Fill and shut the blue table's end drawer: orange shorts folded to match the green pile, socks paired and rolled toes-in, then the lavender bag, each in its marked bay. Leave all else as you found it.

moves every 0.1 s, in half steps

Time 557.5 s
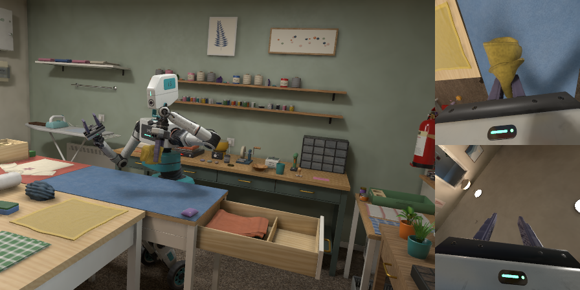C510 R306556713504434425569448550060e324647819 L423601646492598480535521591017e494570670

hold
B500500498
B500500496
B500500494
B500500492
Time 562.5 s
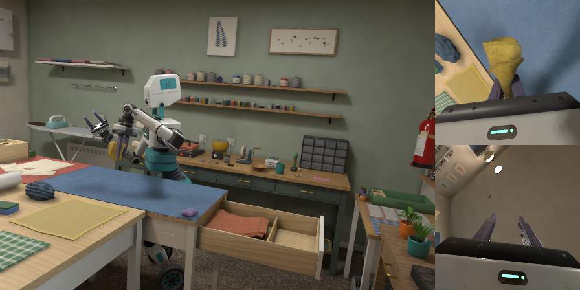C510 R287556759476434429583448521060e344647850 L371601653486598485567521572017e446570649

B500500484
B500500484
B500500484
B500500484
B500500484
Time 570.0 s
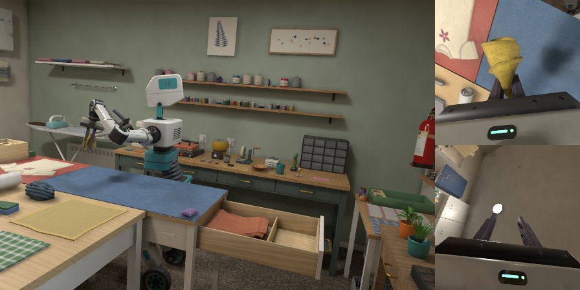C510 R297556832442434454581448472060e394647877 L310601697480598495595521523016e371570653

B491500500
B491500500
B490500500
B490500500
B490500500
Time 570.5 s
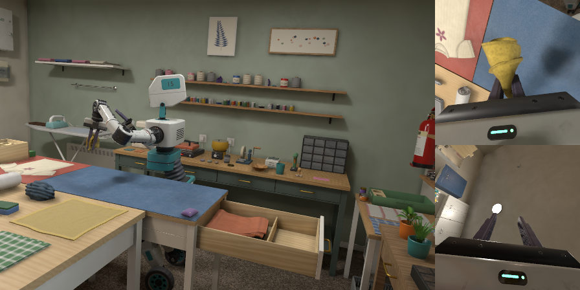C510 R303556831442433454581448472060e400647876 L316601696480598495595521523016e376570652

B490500500
B490500500
B491500500
B492500500
B493500500
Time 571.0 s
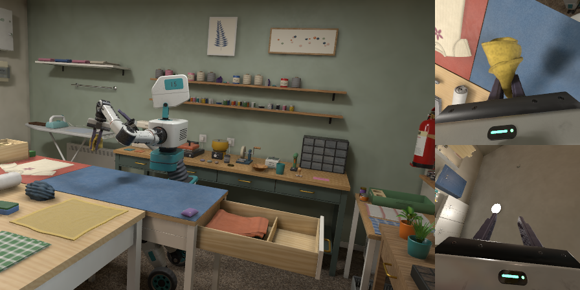C510 R307556830442433454581448472060e405647875 L320601695480598495595521523016e381570651

B494500500
B495500500
B496500500
B497500500
hold
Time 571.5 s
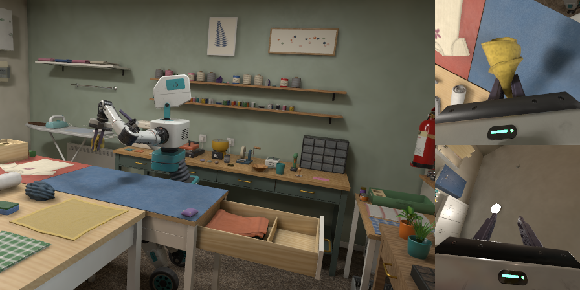C510 R310556829442434454581448472060e407647874 L323601695480598495595521523016e384570650

B499500500
B498500500
B497500500
B495500500
B494500500
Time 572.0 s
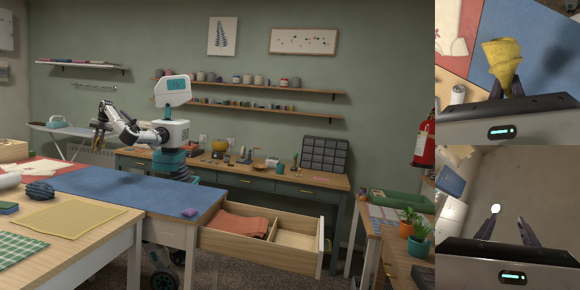C510 R312556829441434454581448472060e409647874 L325601694480598495595521523016e385570650

B493500500
B491500500
B490500500
B490500500
B491500500
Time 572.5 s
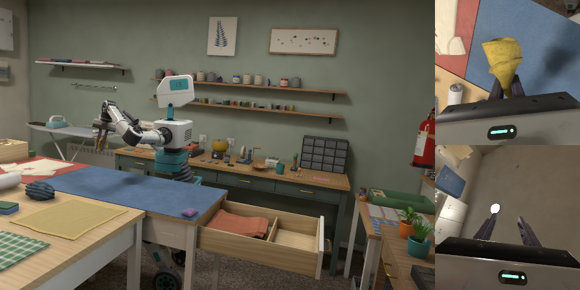C510 R317556828442433454581448472060e414647873 L330601693480598495595521523016e390570649

B491500500
B490500500
B491500500
B492500500
B493500500
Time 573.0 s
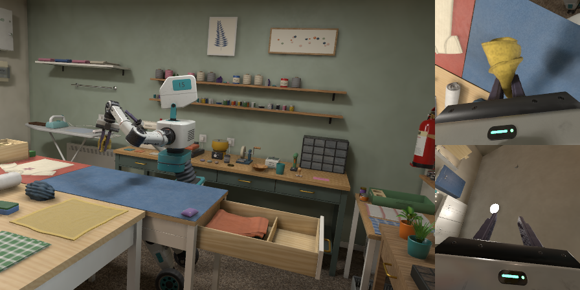C510 R321556827442433454581448472060e419647872 L335601692480598495595521523016e395570648

B494500500
B495500500
hold
B499500500
hold
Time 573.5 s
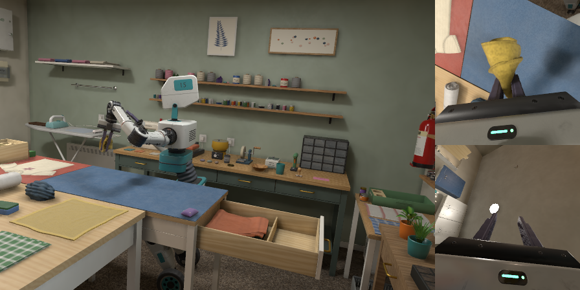C510 R324556826442433454581448472060e421647872 L337601692480598495595521523016e397570648

B498500500
B496500500
B495500500
B494500500
B492500500
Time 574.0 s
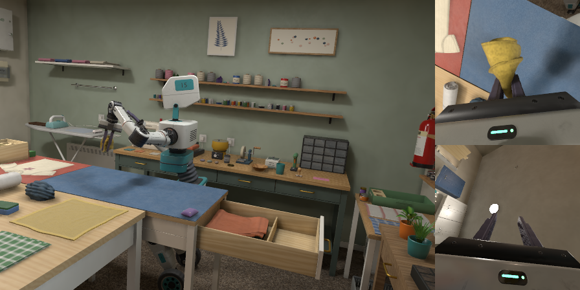C510 R326556826442434454581448472060e423647871 L339601692480598495595521523016e399570647

B491500500
B491500500
B490500500
B490500500
B490500500
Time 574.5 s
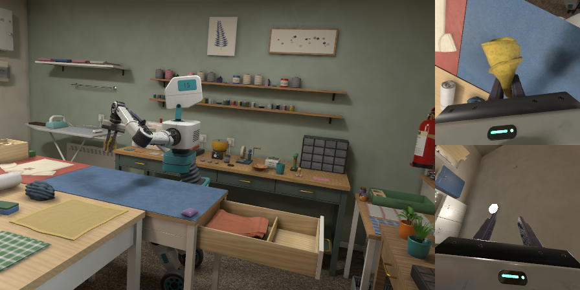C510 R331556825442433454581448472060e428647870 L344601691480598495595521523016e404570646

B491500500
B491500500
B492500500
B493500500
B494500500
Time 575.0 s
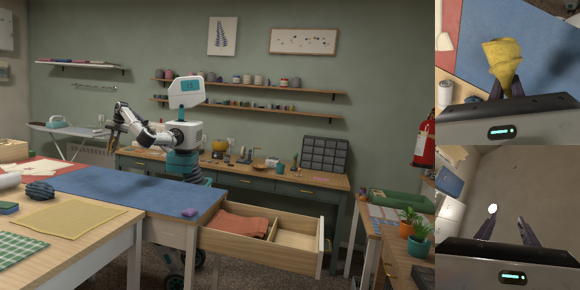C510 R336556824442433454581448472060e433647870 L349601690480598495595521523016e409570645

B496500500
B498500500
hold
B499500500
B498500500
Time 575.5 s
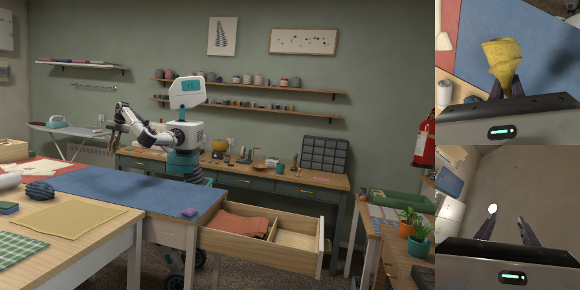C510 R337556824441434454581448472060e434647869 L350601689480598495595521523016e410570645

B496500500
B495500500
B493500500
B492500500
B492500500
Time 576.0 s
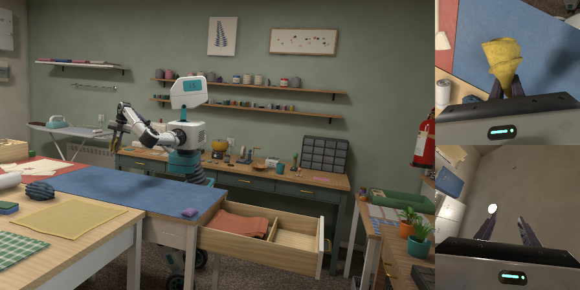C510 R339556823442434454581448472060e437647869 L353601689480598495595521523016e413570645

B491500500
B490500500
B490500500
B490500500
B491500500
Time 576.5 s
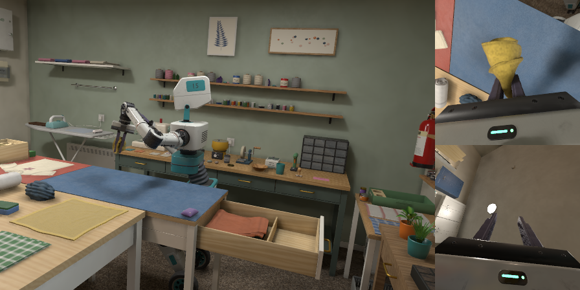C510 R345556822442433454581448472060e442647868 L358601688480598495595521523016e419570644

B491500500
B492500500
B493500500
B494500500
B495500500
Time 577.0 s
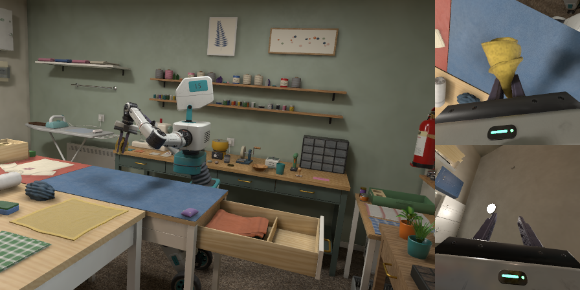C510 R349556822442434454581448472060e447647867 L363601687480598495595521523016e423570643

B496500500
hold
hold
B499500500
B497500500
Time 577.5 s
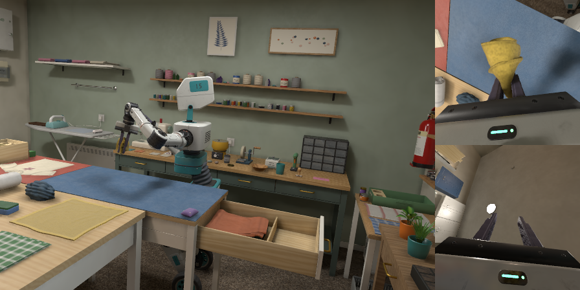C510 R350556821441434454581448472060e448647867 L364601687480598495595521523016e424570642

B495500500
B494500500
B493500500
B492500500
B491500500
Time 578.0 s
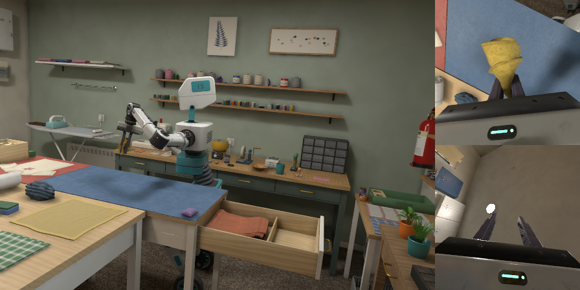C510 R354556821442434454581448472060e451647866 L367601686480598495595521523016e427570642

B490500500
B490500500
L500500500 B490500500
B491500500
B491500500
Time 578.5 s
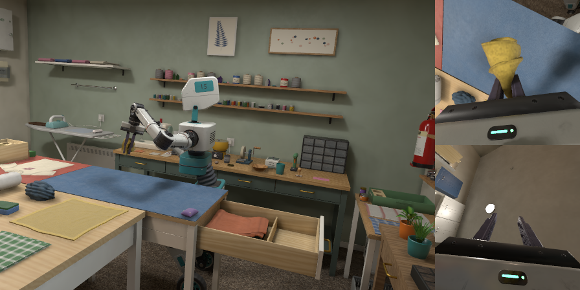C510 R359556820442433454581448472060e456647865 L372601685480598495595521523016e433570641

B492500500
B492500500
B494500500
B495500500
B497500500
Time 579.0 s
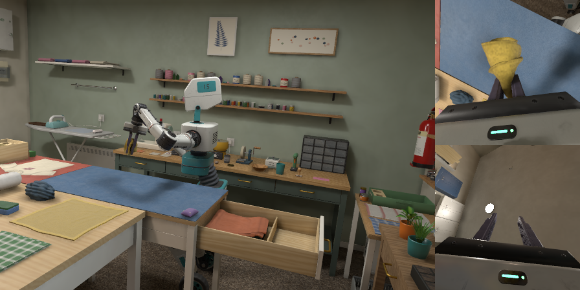C510 R363556819442433454581448472060e460647864 L376601684480598495595521523016e436570640

B498500500
hold
B499500500
B497500500
B495500500
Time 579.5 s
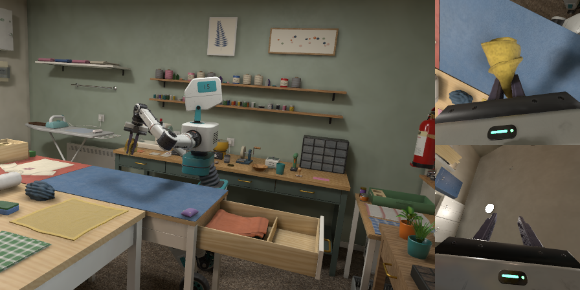C510 R364556819441434454581448472060e461647864 L377601684480598495595521523016e438570640

B494500500
B493500500
B492500500
B491500500
B490500500
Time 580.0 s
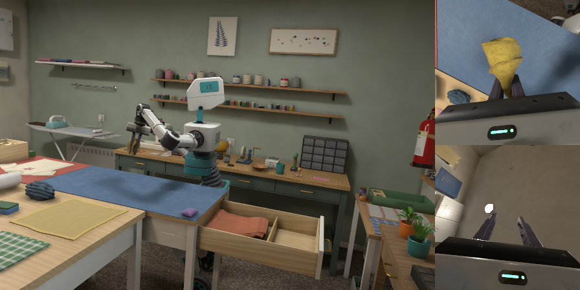C510 R368556818442434454581448472060e465647863 L381601683480598495595521523016e442570639

B490500500
B490500500
B491500500
B491500500
B491500500
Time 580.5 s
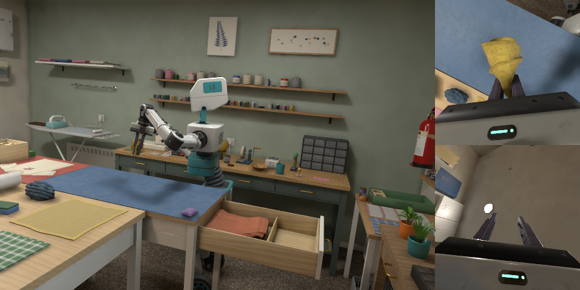C510 R374556817442434454581448472060e471647862 L387601682480598495595521523016e447570638

B492500500
B493500500
B495500500
B496500500
hold
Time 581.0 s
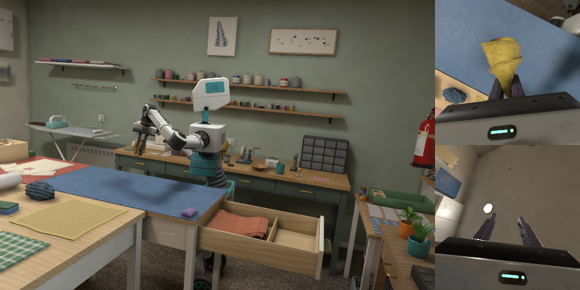C510 R377556816442434454581448472060e474647862 L390601682480598495595521523016e450570637

hold
B499500500
B497500500
B496500500
B495500500
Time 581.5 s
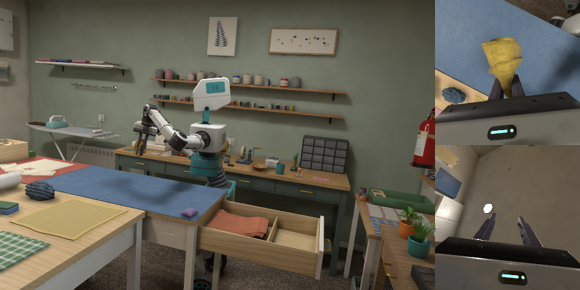C510 R378556816442433454581448472060e475647861 L391601681480598495595521523016e452570637

B493500500
B492500500
B491500500
B491500500
B490500500
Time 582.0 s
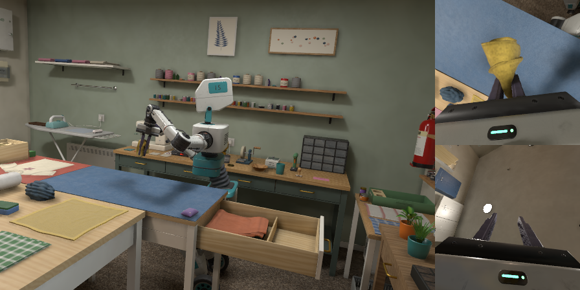C510 R383556815442433454581448472060e480647860 L396601681480598495595521523016e456570636

B490500500
B490500500
B491500500
B492500500
B492500500
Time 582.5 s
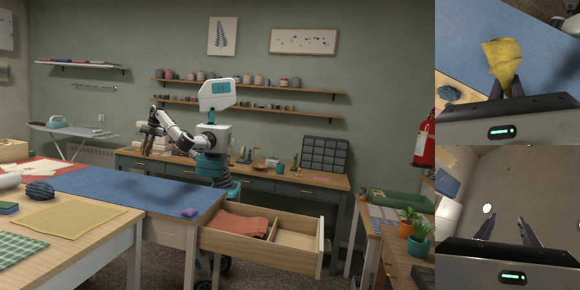C510 R388556814442433454581448472060e485647859 L401601680480598495595521523016e461570635

B493500500
B495500500
B497500500
B498500500
hold
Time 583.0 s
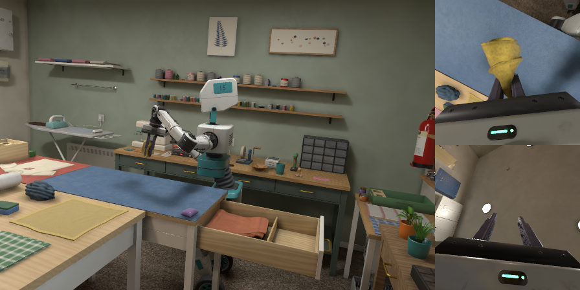C510 R390556814441434454581448472060e487647859 L403601679480598495595521523016e464570635

B499500500
B497500500
B495500500
B494500500
B493500500
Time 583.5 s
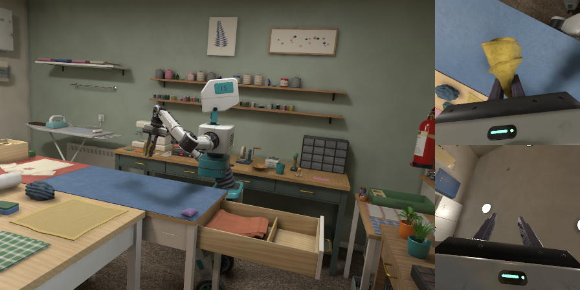C510 R392556813442433454581448472060e489647859 L405601679480598495595521523016e465570634

B492500500
B491500500
B491500500
B490500500
B490500500
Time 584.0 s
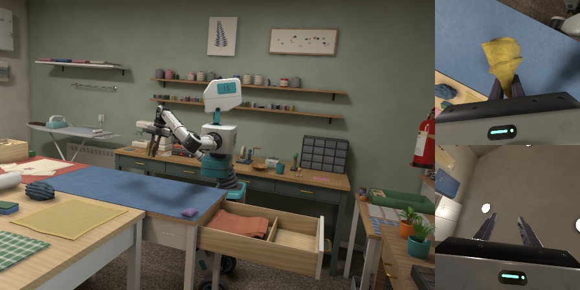C510 R397556812442434454581448472060e494647858 L410601678480598495595521523016e470570633

B490500500
B491500500
B492500500
B493500500
B494500500
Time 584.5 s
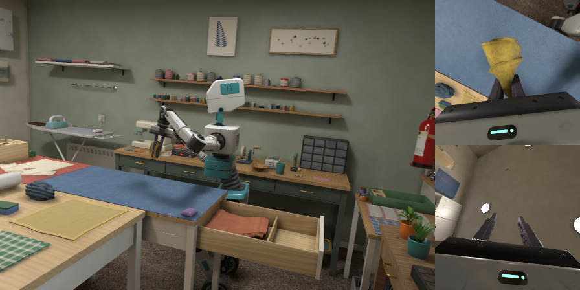C510 R402556811442433454581448472060e499647857 L415601677480598495595521523016e475570632

B495500500
B496500500
hold
hold
B499500500
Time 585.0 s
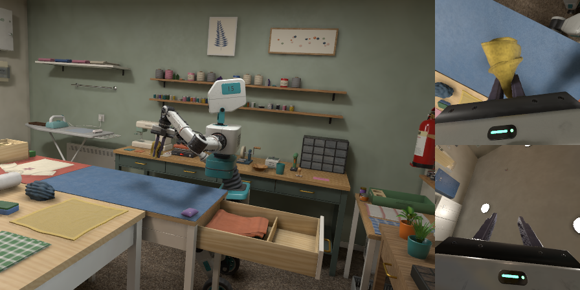C510 R404556811442434454581448472060e501647856 L417601676480598495595521523016e477570632

B497500500
B495500500
B493500500
B492500500
B491500500
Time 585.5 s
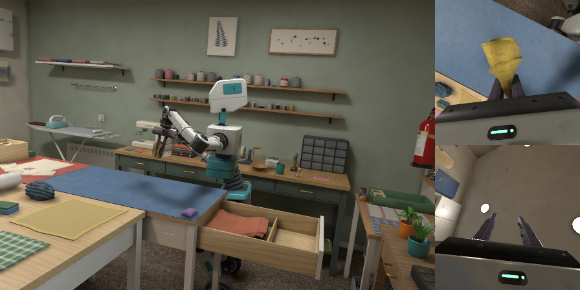C510 R406556810442434454581448472060e504647856 L420601676480598495595521523016e480570632

B489500500
B488500500
B487500500
B486500500
B485500500
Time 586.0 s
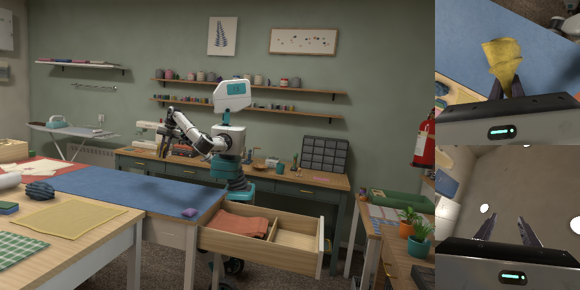C510 R413556809442434454581448472060e510647855 L426601675480598495595521523016e486570630

B484500500
B484500500
B484500500
B483500500
B483500500
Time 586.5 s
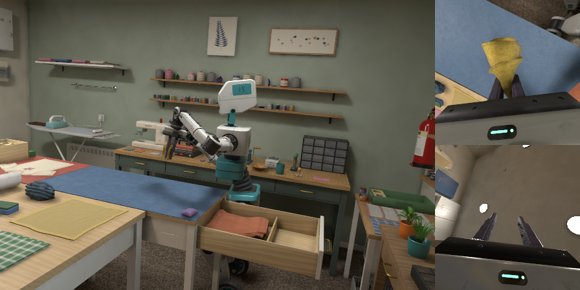C510 R422556807441434454581448472060e519647853 L435601673480598495595521523016e495570629

B484500500
B484500500
B485500500
B486500500
B486500500
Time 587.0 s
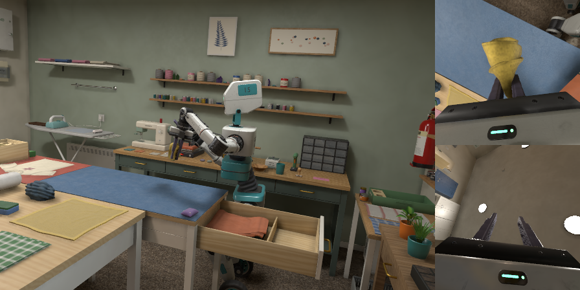C510 R431556806442433454581448472060e528647851 L444601671480598495595521523016e504570627

B487500500
B488500500
B490500500
B491500500
B493500500
